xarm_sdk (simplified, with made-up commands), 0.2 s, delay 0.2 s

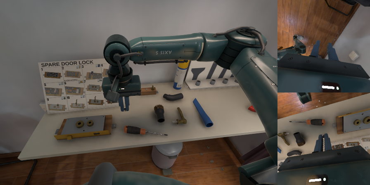R 401 -42 120, 1 -1 -100, 14 99 -1, 6. L 371 558 111, 0 1 -100, 100 7 0, 26. Base. Head -14 41. Camera 111 -21 442, 73 -19 -66, -25 -97 0
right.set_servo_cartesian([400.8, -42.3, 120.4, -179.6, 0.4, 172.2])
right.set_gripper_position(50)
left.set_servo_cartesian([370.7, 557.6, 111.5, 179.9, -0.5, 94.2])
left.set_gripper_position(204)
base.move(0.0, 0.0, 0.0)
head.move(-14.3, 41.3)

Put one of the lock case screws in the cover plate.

right.set_servo_cartesian([395.9, 56.5, 116.8, -179.8, 0.3, 172.2])
right.set_gripper_position(1)
left.set_servo_cartesian([370.8, 557.6, 111.5, 179.8, -0.4, 94.2])
